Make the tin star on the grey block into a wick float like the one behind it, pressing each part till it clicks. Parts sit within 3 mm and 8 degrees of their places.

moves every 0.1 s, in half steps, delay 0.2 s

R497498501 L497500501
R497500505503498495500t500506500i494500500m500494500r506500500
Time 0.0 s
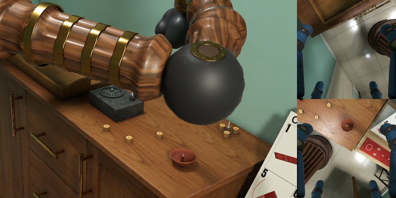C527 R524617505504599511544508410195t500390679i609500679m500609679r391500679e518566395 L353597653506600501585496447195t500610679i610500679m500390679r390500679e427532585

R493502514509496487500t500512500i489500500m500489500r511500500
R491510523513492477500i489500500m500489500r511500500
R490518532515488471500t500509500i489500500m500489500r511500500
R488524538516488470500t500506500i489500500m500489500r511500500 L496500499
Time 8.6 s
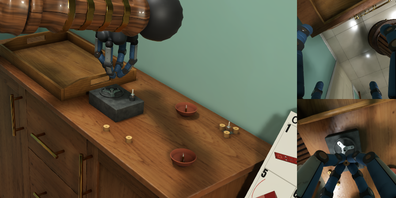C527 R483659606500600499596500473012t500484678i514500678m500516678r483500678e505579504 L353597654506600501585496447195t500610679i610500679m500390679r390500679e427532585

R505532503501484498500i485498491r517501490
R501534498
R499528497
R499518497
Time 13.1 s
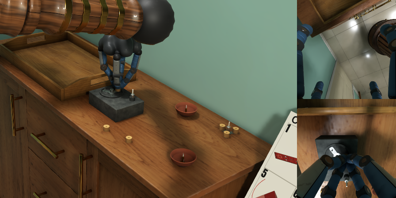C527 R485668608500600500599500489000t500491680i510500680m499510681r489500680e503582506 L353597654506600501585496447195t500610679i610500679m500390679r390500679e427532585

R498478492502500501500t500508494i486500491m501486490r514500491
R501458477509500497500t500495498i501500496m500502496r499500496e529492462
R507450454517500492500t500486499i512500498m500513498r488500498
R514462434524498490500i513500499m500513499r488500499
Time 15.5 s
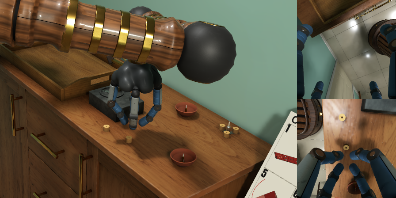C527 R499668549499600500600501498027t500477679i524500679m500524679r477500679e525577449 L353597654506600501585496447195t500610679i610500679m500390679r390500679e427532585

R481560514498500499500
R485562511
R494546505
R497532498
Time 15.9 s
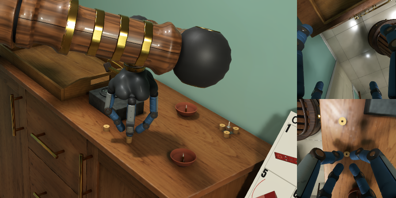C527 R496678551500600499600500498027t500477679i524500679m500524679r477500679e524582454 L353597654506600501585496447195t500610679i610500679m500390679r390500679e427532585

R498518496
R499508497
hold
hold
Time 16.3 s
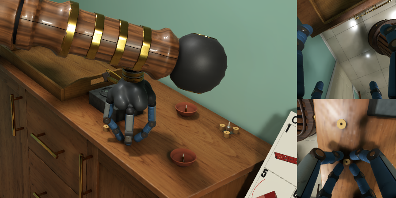C527 R496683551500600500600500498027t500477679i524500679m500524679r477500679e523584454 L353597654506600501585496447195t500610679i610500679m500390679r390500679e427532585

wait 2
Rt500503500i497500500m500497500r502500500
Rt500505500i495500500m500495500r504500500
Rt500505500
Rt500505500i495500500m500495500r505500500
Rt500505500i495500500m500495500r505500500
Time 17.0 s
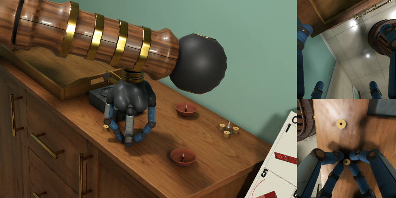C527 R496683551500600500600500498021t500480679i521500679m500521679r479500679e523584454 L353597654506600501585496447195t500610679i610500679m500390679r390500679e427532585

Rt500505500i495500500m500495500r505500500
Rt500500499i499500500m500499500r505500500
Rt500504498i494500497m501494497r505500498
Rt500508495i488500493m500487493r511500493
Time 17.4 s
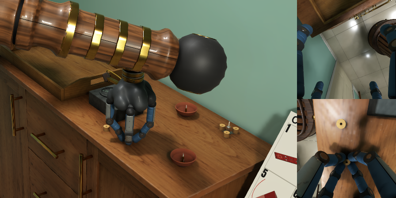C527 R496683551500600500600500498014t500484680i517500680m499518680r483500680e523584454 L353597654506600501585496447195t500610679i610500679m500390679r390500679e427532585

Rt500513493i481500489m500482489r516500489
R498496499i481500489m500481489r517500490
R498484499m500482489r516501490
R498470499501500498500r515501491e502494497
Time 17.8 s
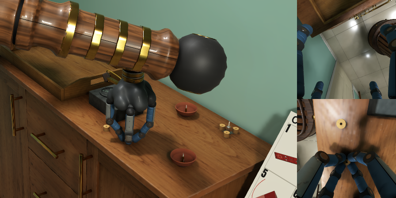C527 R496683551500600500600500498012t500485679i516500679m500516679r484499678e523584454 L353597654506600501585496447195t500610679i610500679m500390679r390500679e427532585

R495454504507498493500
R492440512514494490500
R488428528518488488500
R481428545520484485500
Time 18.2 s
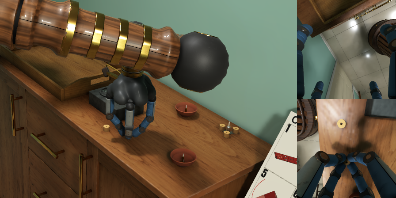C527 R496676552503600504600497499011t500485679i516500679m500516679r484499678e525580452 L353597654506600501585496447195t500610679i610500679m500390679r390500679e427532585

R476436563519484486500
R472448576514484490500
R472458583509484494500e490490568
R473468586505484496500e484496576
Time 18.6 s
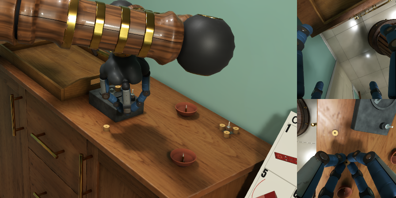C527 R492661563511598518599487509011t500485679i516500679m500516679r484499678e525573459 L353597653506600501585496447195t500610679i610500679m500390679r390500679e427532585

R472476587501484498500
R472482587498484499500
R472488587493484503500
R474494584487484505500
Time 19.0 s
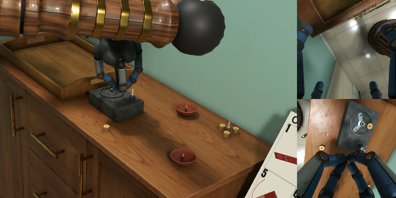C527 R486655583511597521596484521011t500485679i516500679m500516679r484499678e521571477 L353597654506600501585496447195t500610679i610500679m500390679r390500679e427532585

R480502571481484506500
R483508556478484507500i482499489r515502491
R487508537480488508500
R493508522483492508500
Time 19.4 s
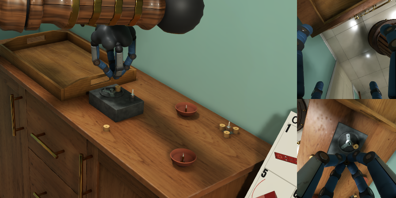C527 R481655600505599510594492534011t500485679i516500679m500516679r484499678e511569498 L353597654506600501585496447195t500610679i610500679m500390679r390500679e427532585

R498504506491494503500
hold
hold
R499498497
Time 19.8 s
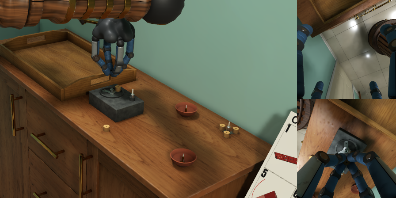C527 R480657604500600499591500540011t500485679i516500679m500516679r484499678e506570505 L353597654506600501585496447195t500610679i610500679m500390679r390500679e427532585

R496504499
R478524507502502501500
R463546511
R473550508500502500500
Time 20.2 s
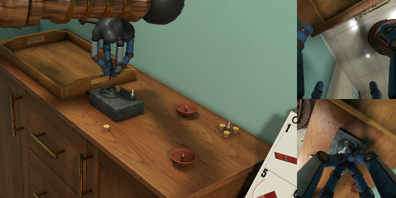C527 R479658605500600500592500540011t500485679i516500679m500516679r484499678e505571506 L353597654506600501585496447195t500610679i610500679m500390679r390500679e427532585

R490542500
R499528497
R502518494m499483490
R502512494
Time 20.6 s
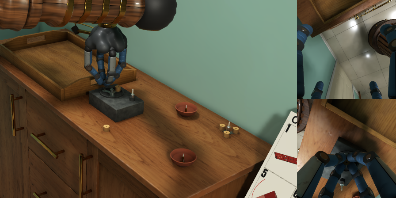C527 R474668607500600500592500539011t500485679i516500679m500516679r484499678e503576508 L353597654506600501585496447195t500610679i610500679m500390679r390500679e427532585

R501510496
hold
hold
R501498498
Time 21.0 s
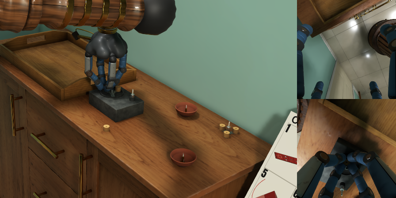C527 R474671606500600500592500539011t500485679i516500679m500516679r484499678e502578508 L353597654506600501585496447195t500610679i610500679m500390679r390500679e427532585

hold
R499498497t500509495i486499492m499487493r511502494
Rt500503499i495500498m500495498r504501498
Rt500499500i501500500m500501500r499500500
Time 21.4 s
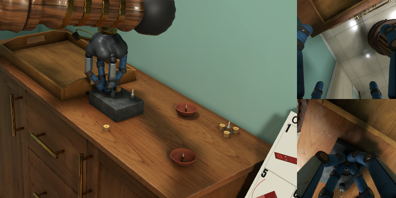C527 R475671606500600500592500539011t500485679i516500679m500516679r484499678e502578508 L353597654506600501585496447195t500610679i610500679m500390679r390500679e427532585

Rt500499500m500501500r499500500
Rt500498499i502500499m500502499r499500499
Rt500498499i502500499m500502499r498500499
Rt500496500i504500500m500504500r496500500
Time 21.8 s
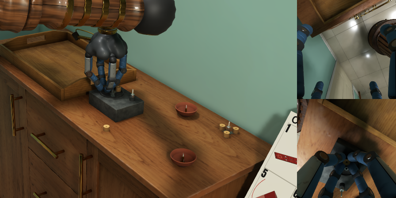C527 R474671606500600500592500539015t500483679i518500679m499518679r482499679e502578508 L353597654506600501585496447195t500610679i610500679m500390679r390500679e427532585

Rm500503500
R499496497r498500500
R499482497t500499500
R502470497e502496497
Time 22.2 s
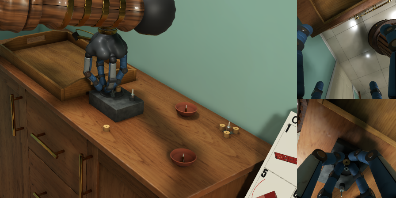C527 R474671606500600500592500539022t500479679i521500679m499521679r479499678e502577508 L353597654506600501585496447195t500610679i610500679m500390679r390500679e427532585

R502476497r500501501
hold
hold
hold
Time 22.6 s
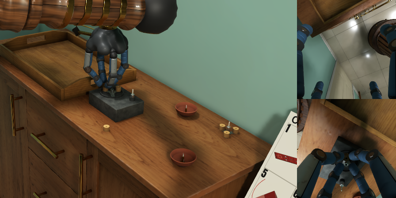C527 R475667606500600500592500539023t500479679i522500679m499521679r479500678e503576507 L353597654506600501585496447195t500610679i610500679m500390679r390500679e427532585

Rt500505500i495500500m501496500r505500500
hold
Rt500505500i494500500m500495500r506500500
Rt500505500i494500500m500495500r506500500
Rt500505500i494500500m500495500r506500500
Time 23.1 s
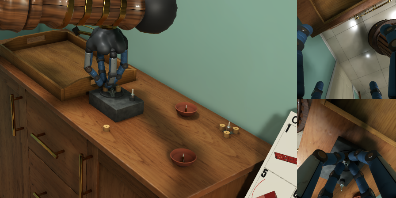C527 R475667606500600500592500539016t500483679i518500679m500519679r482500679e503576507 L353597654506600501585496447195t500610679i610500679m500390679r390500679e427532585

Rt500505500i494500499m500495500r506500499
Rt500505500i493500499m500495500r507500499
Rt500505500i493500499m500494500r507500499
Rt500506499m500494499
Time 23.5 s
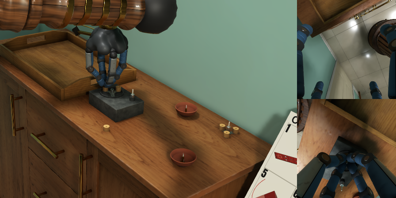C527 R475667606500600500592500539006t500488679i513500680m500514679r488500680e503576507 L353597654506600501585496447195t500610679i610500679m500390679r390500679e427532585

Rt500504498i495500498r504499498
R499502497t500507496i491500495m500491495r510499495
R498512496i490499495
R498518496t500507497
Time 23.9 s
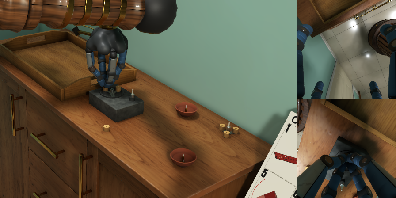C527 R475667606500600500592500539004t500489680i511501681m500513681r489501681e503576507 L353597654506600501585496447195t500610679i610500679m500390679r390500679e427532585

R499522497m500492496
R499526497t500506497i491500496r509500496
Rt500511494i485499492m500486492r515499492
Rt500515491i478499487m500479487r522499487
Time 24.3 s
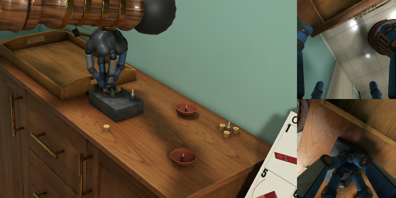C527 R475668606500600500592500539002t500490680i511501681m500512680r489501681e502577508 L353597653506600501585496447195t500610679i610500679m500390679r390500679e427532585

Rt500516491i477499486m500478487r523499486
hold
R498512496t500512492i481499488m500482489r520500488
R498490496t500502496i493499493m500494494r507499493
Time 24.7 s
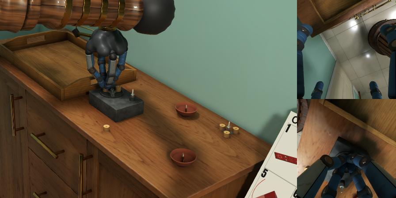C527 R475668606500600500592500539000t500491680i510501681m500511680r489500680e502577508 L353597654506600501585496447195t500610679i610500679m500390679r390500679e427532585

R502472482506500499500t500490499i508499498m500508498r492499498
R507460454513500495500t500486499i513500499m500513499r487500499
R510466425523500491500i512500500r488500500
R513482407530500489500
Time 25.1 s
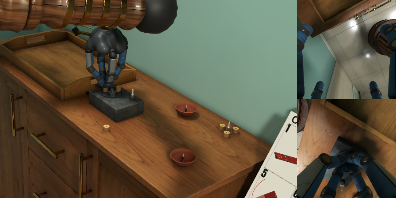C527 R475665605501600503592498539008t500486678i513500678m500513678r487500678e508574502 L353598655506600501585496447195t500610679i610500679m500390679r390500679e427532585

R514496403528500488500e555508385
R512504404522500489500
R512510411
R513514417492500502500
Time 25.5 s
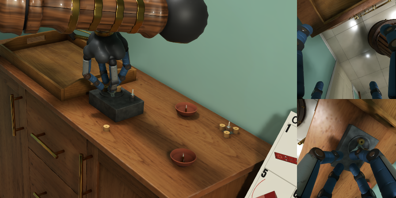C527 R478662585510597523591482537028t500476678i523500679m500524679r477500679e520574476 L353597653506600501585496447195t500610679i610500679m500390679r390500679e427532585

R513518429477500509500
R511520445471500514500
R509518462471500514500
R504514476474500514500
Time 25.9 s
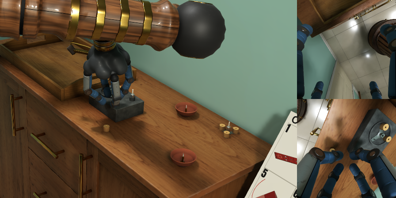C527 R481665568508598517592486538028t500476678i523500679m500524679r477500679e523573467 L353597654506600501585496447195t500610679i610500679m500390679r390500679e427532585

R501510488482500509500
R501504496491500503500
hold
hold
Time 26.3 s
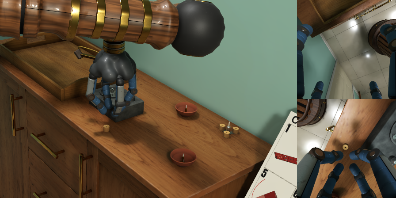C527 R482669563500600501592500539028t500476678i523500679m500524679r477500679e522573470 L353597654506600501585496447195t500610679i610500679m500390679r390500679e427532585

R486530503
R475558507
R479562505e486546517
R492548502
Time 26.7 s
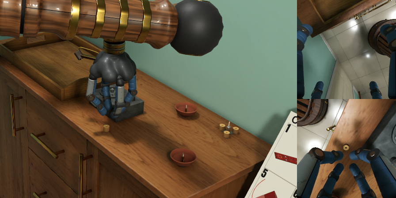C527 R481673564500600500592500539028t500476678i523500679m500524679r477500679e521576473 L353597653506600501585496447195t500610679i610500679m500390679r390500679e427532585

R498532496
R499518497
hold
hold
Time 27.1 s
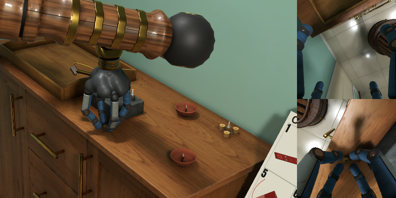C527 R479683565500600500592500539028t500476678i523500679m500524679r477500679e520582474 L353597654506600501585496447195t500610679i610500679m500390679r390500679e427532585

hold
hold
R499500497t500502500i497500500m500498500r502500500
Rt500504500i495500500m500495500r505500500
Rt500504500
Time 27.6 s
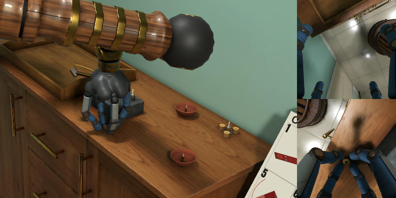C527 R479683565500600500592500539028t500476678i523500679m500524679r477500679e520582473 L353597654506600501585496447195t500610679i610500679m500390679r390500679e427532585

R498498499t500504500i495500500m500495500r505500500
Rt500504500i495500500m500495500r505500500
Rt500504500i495500500m500495500r505500500
Rt500504500i499500500m500495500r501500500
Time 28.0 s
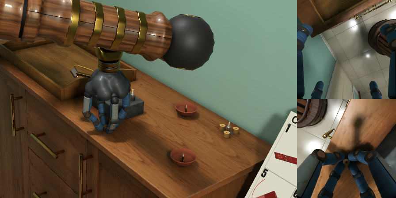C527 R479683565500600500592500539017t500481679i518500679m500518679r482500679e520582474 L353597654506600501585496447195t500610679i610500679m500390679r390500679e427532585

Rt500501499i496500498m500497498r504500498
Rt500505497i489500494m500490494r511500494
Rt500510494i482500490m500484490r518500490
R498496499t500512493i481500489m500483490r519500489
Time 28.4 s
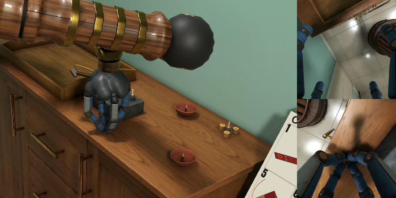C527 R479683565500600500592500539014t500483679i517500679m500516679r483500679e520582474 L353597654506600501585496447195t500610679i610500679m500390679r390500679e427532585

R498484499
R498470499
R499452502501494498500t500510494
R500436507502488497500
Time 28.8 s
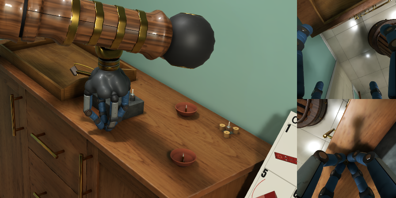C527 R479680565500600500592500539012t500484678i516500679m501515678r484500679e520580473 L353597654506600501585496447195t500610679i610500679m500390679r390500679e427532585

R505422525501482498500
R507416543500476500500e497458529
R509424562500472500500
R510440577500472500500
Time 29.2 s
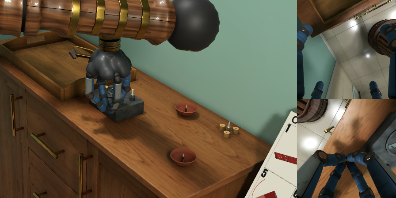C527 R480664570501600502586498551012t500484678i516500679m501515678r484499679e521570476 L353597654506600501585496447195t500610679i610500679m500390679r390500679e427532585

R513458587500472500500
R512474586500472500500
R511490573501472498500
R509502557501474498500
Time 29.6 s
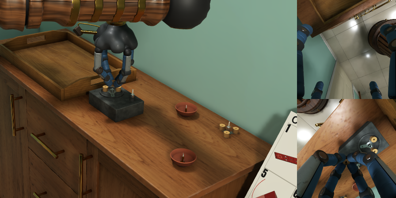C527 R483655589500600501573499568012t500484678i516500679m501515678r484499679e515565490 L353597654506600501585496447195t500610679i610500679m500390679r390500679e427532585

R506508538498480499500
R503510521497486501500
R503508507500492500500
Ri482498489m498484490r518501489
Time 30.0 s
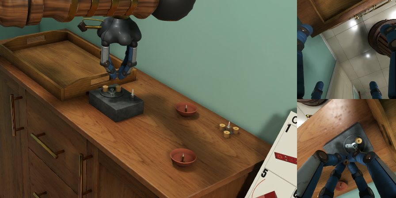C527 R484656599500600499561501579012t500484678i516500679m501515678r484499679e510566499 L353597654506600501585496447195t500610679i610500679m500390679r390500679e427532585

hold
hold
R486524495
R476548496500502500500m498485491
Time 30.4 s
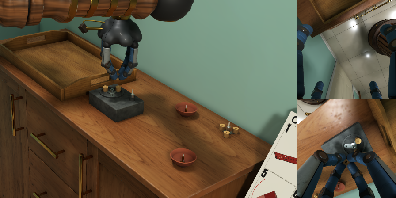C527 R484656599500600500560500580012t500483678i516500679m500515678r484499679e510566499 L353597654506600501585496447195t500610679i610500679m500390679r390500679e427532585

R481554496500504500500
R494542498
R499530497
R501516496
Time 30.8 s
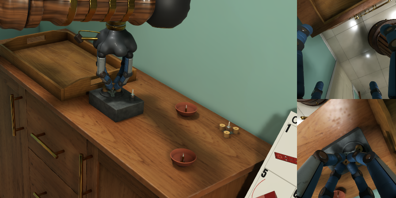C527 R481667599500600500562500579012t500483678i516500679m500515678r484499679e509572501 L353597654506600501585496447195t500610679i610500679m500390679r390500679e427532585

R498512496
R499510497
R498506499
hold
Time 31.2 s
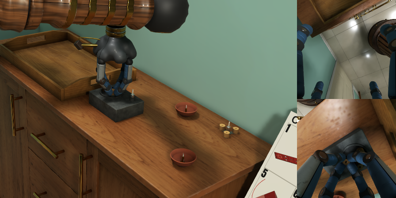C527 R481671599500600500562500579012t500483678i516500679m500515678r484499679e508574501 L353597654506600501585496447195t500610679i610500679m500390679r390500679e427532585

R499498497
hold
hold
hold
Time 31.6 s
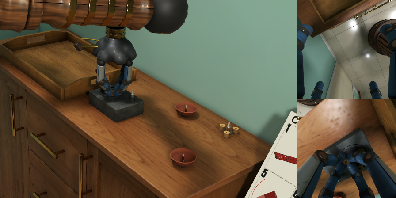C527 R481671599500600500562500579012t500483678i516500679m500515678r484499679e508574501 L353597654506600501585496447195t500610679i610500679m500390679r390500679e427532585

Rt500506497i491499495m499493496r509501495
Rt500499500i499500500m500499500r501500500
Ri501500500m500501500r499500500
Rt500498500i501500500m500501500r499500500
Rt500498499i502500499m500502499r498500499
